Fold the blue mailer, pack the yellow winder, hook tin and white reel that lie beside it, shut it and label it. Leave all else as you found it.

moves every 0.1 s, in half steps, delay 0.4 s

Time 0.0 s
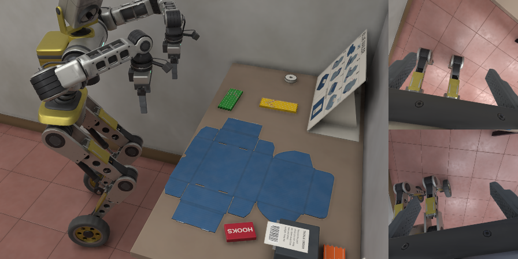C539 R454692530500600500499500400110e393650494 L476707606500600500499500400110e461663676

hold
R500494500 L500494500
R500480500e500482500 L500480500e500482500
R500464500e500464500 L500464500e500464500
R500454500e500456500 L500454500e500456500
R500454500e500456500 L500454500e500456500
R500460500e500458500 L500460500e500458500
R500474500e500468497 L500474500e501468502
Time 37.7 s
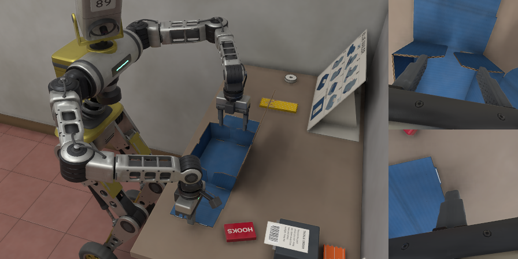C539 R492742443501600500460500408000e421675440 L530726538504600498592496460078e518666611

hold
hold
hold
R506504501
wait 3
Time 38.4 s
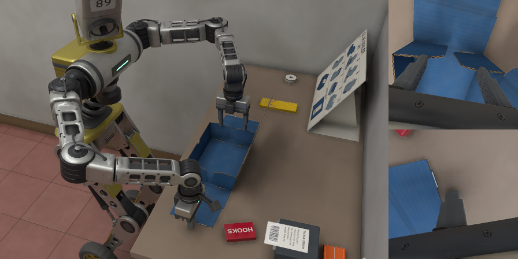C539 R492744442501600500460500408000e421676440 L530726538504600498592496460078e518666611

R509514505501492502500 L499540506
R516522513501486502500 L499540508505500509481
R514516514
R510502512499496498500
R508492509496498485500
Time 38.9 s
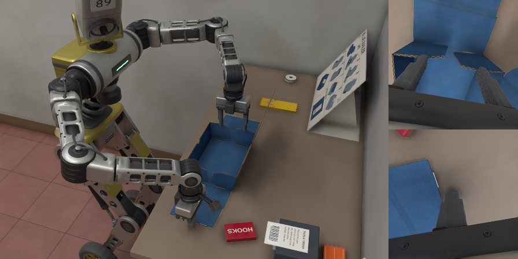C539 R492744443501600500460500408000e421676440 L530726538504600498592496460078e518666611

R505476506492500471500
R508466509489500465500
R510464515491500466500
R512464521499508470500
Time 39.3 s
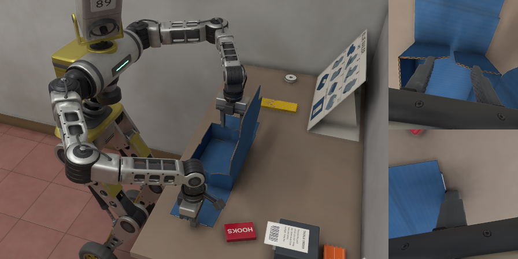C539 R494746445501600500466500406000e423677441 L529728539502600498592497460058e518666611

R512466524507516474500
R513472525518506480500
R514480527529494484500
R517494533534490488500
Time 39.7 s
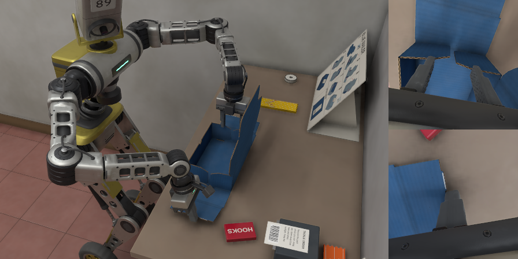C539 R494739446523597491466499406000e412675437 L529728539502600499592498460058e518666611

R519506539532492489500
R521506545524496491500
R522498546513500494500
R525472552505504493500
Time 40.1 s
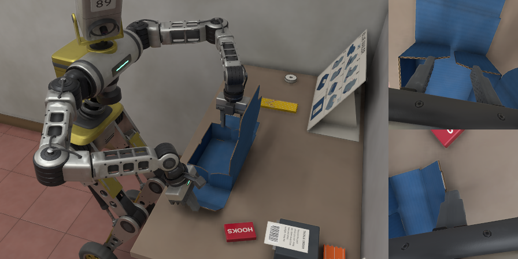C539 R496732450538593500462515409000e405674436 L529728539502600498592498460058e518666611

R526450557500506490500
R529450564496508485500e520484502
R530462568496510485500e529484504
R533478571496508485500
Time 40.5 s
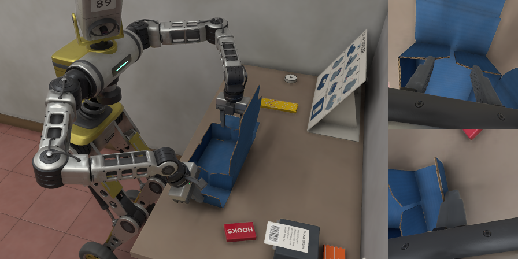C539 R500732459544588517467533412000e405676437 L529728539502600498592498460058e518666611

R530494566497504487514
R517508530
R502516496504500499540
R495526478515500496540
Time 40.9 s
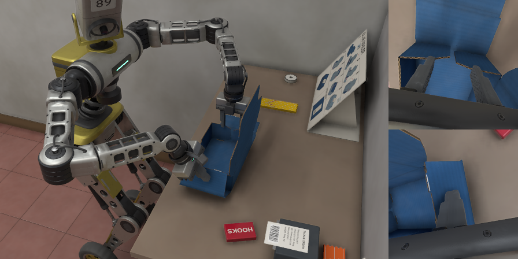C539 R505722472553584511464534413000e410673437 L529728539502600499592498460058e518666611

R498530481524500491535
R504522502522500492500
R514510527513500494482
R520506540502500499500
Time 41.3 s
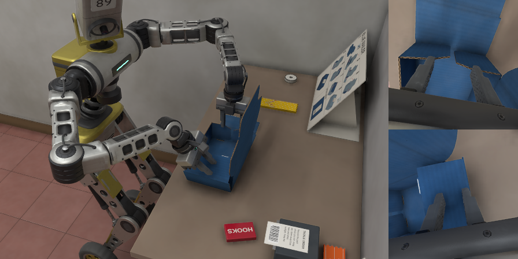C539 R508722480558581510465536414043e414674438 L529728539502600498592498460058e518666611

R520508540489500506488
R516514536479500512500
R514522527472500513510
R511530520469500513500
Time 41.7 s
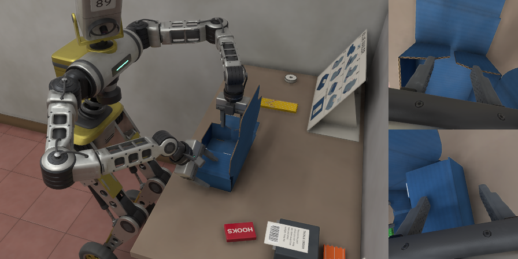C539 R508725479563575520467550420078e410678437 L529728539502600499592498460058e518666611

R508540509467500514504
R503540500467500514500e549496522
R499538493467500514488e543494521
R499532486467500514500e542492523
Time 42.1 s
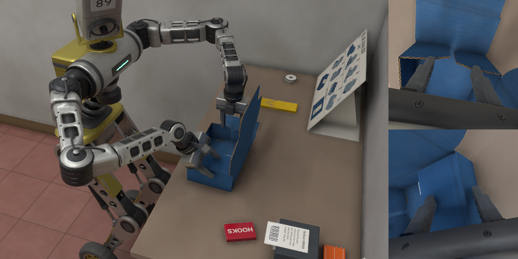C539 R512728488559580510465537414063e422678440 L529728539502600499592498460058e518666611

R497532484470500514490e535496520
R496522480475500513487
R495514481479500509475
R496510483
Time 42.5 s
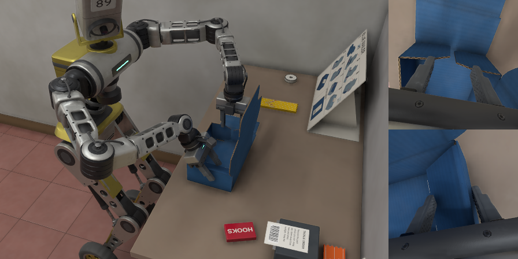C539 R512734489552585492462514409057e433677445 L529728539502600498592498460058e518666611

R496510483498500501490
R495510481498502501490
R496508483498504504490 L501530504
R497506484501504502490
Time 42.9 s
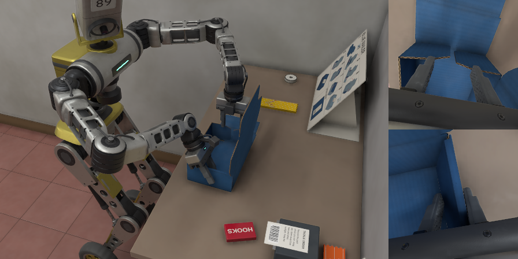C539 R511739486544586473462491408031e439676449 L529728539502600499592498460058e518666611

R497504487503502500490
R497502490506502501492
R499502493507502499493
R501502494504502499495
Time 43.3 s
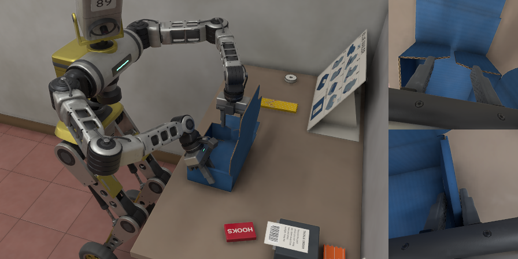C539 R511739485546586477463495407021e436677447 L529728539502600498592498460058e518666611

R501502494503500500495
R501502494503500500495
hold
R502502496503500500510
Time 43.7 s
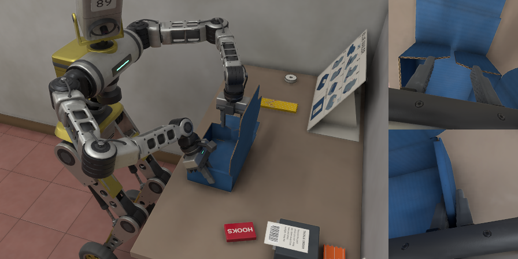C539 R510739484547586482462501407009e433677445 L529728539502600498592498460057e518666611

R500506497497500503500
R502512499491500505500
R503522500493500504500
R503532500
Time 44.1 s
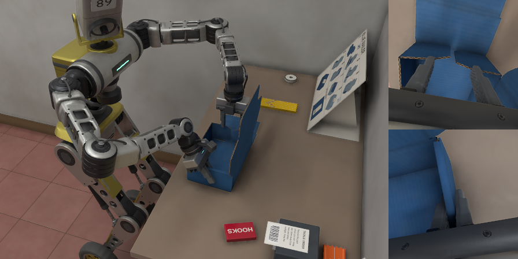C539 R510739484547586481462501408009e433677445 L529728539502600498592498460057e518666611

R503538500500500500491
R502548499
R500548497
L501524504504502505500
